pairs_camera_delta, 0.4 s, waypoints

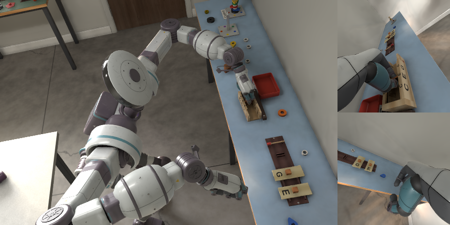R 220 306 1308, 16 63 76, 97 4 -23, 15, tips 24 33 133, 26 83 136, 8 54 93. L 427 -66 1894, 34 65 67, -30 -60 74, 0, tips 21 -48 153, 25 -69 154, 9 -55 79. Base. Camera 1510, -16 -63 -76

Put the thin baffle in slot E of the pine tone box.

R: position x=+0 y=+0 z=+0 grip=+1 thumb thumb_x=+0 thumb_y=+0 thumb_z=+0 index index_x=+0 index_y=+0 index_z=+0 middle middle_x=+0 middle_y=-1 middle_z=+0 | L: position x=+1 y=+5 z=+6 rotation rx=+0.1 ry=+0.0 rz=+0.1 thumb thumb_x=+1 thumb_y=-4 thumb_z=-1 index index_x=+1 index_y=+3 index_z=-1 middle middle_x=+0 middle_y=+0 middle_z=+0 | base forward=+1 left=+0 turn_left=+0.0
